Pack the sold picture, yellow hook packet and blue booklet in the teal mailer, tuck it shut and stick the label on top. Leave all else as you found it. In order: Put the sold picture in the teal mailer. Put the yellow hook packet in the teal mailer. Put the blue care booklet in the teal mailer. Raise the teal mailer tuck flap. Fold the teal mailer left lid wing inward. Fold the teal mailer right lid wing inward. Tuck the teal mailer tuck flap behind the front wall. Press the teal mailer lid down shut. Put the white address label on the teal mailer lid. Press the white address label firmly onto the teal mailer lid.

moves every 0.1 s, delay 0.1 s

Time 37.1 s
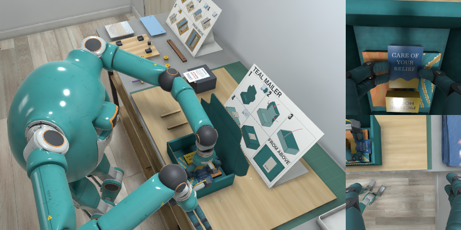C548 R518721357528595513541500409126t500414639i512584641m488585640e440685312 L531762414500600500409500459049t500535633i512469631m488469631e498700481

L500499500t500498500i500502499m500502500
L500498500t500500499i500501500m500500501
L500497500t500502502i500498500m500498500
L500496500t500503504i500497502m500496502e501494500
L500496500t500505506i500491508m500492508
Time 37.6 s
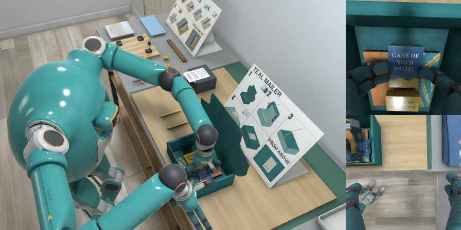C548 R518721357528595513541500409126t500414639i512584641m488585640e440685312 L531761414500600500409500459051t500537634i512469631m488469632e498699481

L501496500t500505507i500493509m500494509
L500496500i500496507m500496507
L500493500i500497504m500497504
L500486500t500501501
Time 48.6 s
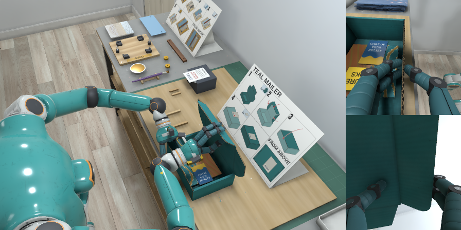C548 R543706416586468539471405487072t500457645i512546647m488546647e507707323 L505754422534558426409500458000t500508645i512492647m488492646e414727484

R498523498504500492500t500503500i500497500m500497500e494518506 Lt500473482i500524487m500522488
R499521498t500509500i500496501m500495501
R500521498500501500500t500512499i500494500m500493500
R502520499499501502500t500497500i500497500m500497500 Lt500474483
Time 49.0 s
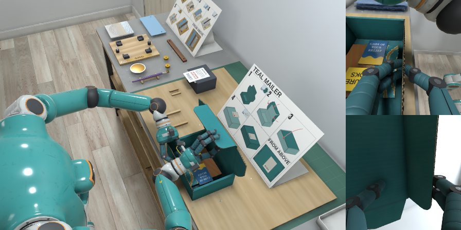C548 R542714416582458538462409482070t500459645i512546646m488546646e505713325 L505754422534557426409500458000t500507644i512493646m488493646e414728484

R502517499498501504500i500497500m500496500
R502513499498500504500i500497500
R502508500498500503500i500495500m500495500
Rm500494500
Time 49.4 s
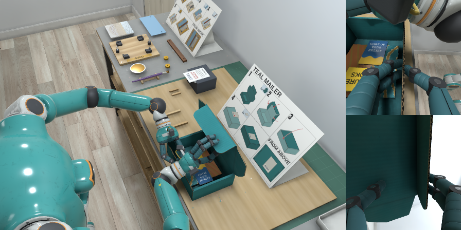C548 R542720416584461539465408483072t500457645i512546647m488546647e504716325 L505754422534557426409500458000t500507644i512493646m488493646e413728484

Ri500494500
Rm500493500
Ri500494500m500493500
Ri500494500m500493500
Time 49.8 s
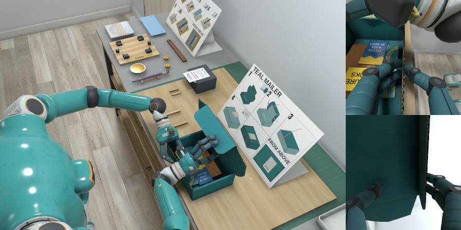C548 R542720416584462539466407484072t500456645i512545647m488545647e504716325 L505754422534557426409500458000t500507644i512493646m488493646e413728484

Ri500494500m500493500
hold
hold
R500494499t500508500i500499500m500499500 L500498500t500486493i500512495m500511495
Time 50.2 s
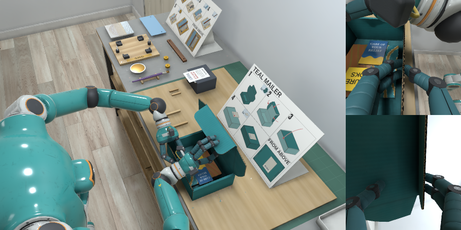C548 R542720416584462539466407484070t500456645i512543647m488543647e504716325 L505754422534557426409500458000t500507644i512493646m488493646e413727484

R499484498499501503500t500512500i500500499m500501500e505487497 L500497500t500501500i500501500m500501500
R496472497497501506500t500512500i500501500e508478493 L500497501t500501500i500499500m500499500
R491466495496500509500t500512500e509475489 L499497501t500502500i500497500m500497500
R481470491494500513500t500512500e508477488 L499497501t500502499i500496499m500496499
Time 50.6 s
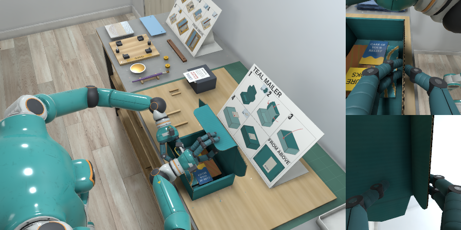C548 R541714415586467539470406486061t500466646i512544647m488544647e506711323 L505753422534558426409500459000t500509645i512492647m488492646e414727484

R473477487493500515500t500506498i500492499m500493499e506481490 L499497502t500508500i500491500m500492500
R471482486493499516500t500515495i500481498m500482498e504484492 L499495504t500512500i500489500m500490500
R474486486494499517500t500502500i500494500m500494500e503486494 L498491506t500509501m500491501
R482487487497499518500i500492501m500492501e502487493 L496483511t500505501
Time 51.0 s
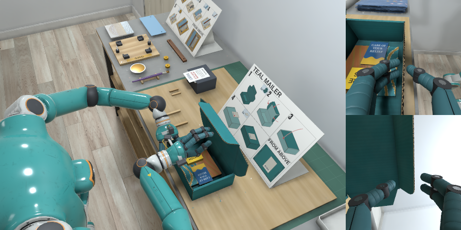C548 R529703409590494542495400497035t500481643i512533646m488534646e509700317 L505751423534557426409500458019t500519645i512482646m488483646e413726486

R489487488499498518500i500489501m500489501e502487490 L495477516
R493487489499498518500t500498501e502487488 L498473524503498500500
R495489489499498518500t500508498i500494498m500494498e501488488 L503473530506496499500
R497489489500498518500t500519493i500488496m500488496e501488485 L508473536509495498500
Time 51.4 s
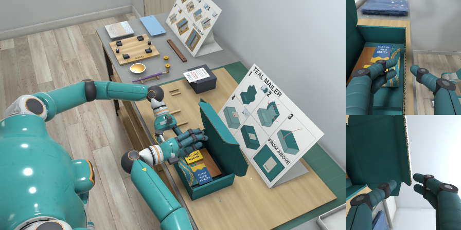C548 R524698404587520545522402499028t500478645i512523647m488524647e510695313 L503741432536560428410502457025t500522646i512479647m488480646e411718490

R499492489500497518500t500502499i500496499m500496499e500489483 L511475540510494498500
R503494488500496518500t500492503i500501502m500500502 L512475542510494497500
R507497487500496518500t500488504i500504502m500503502 L512475542511494497500
R511500486500496518500m500502501 L513476541511493498500
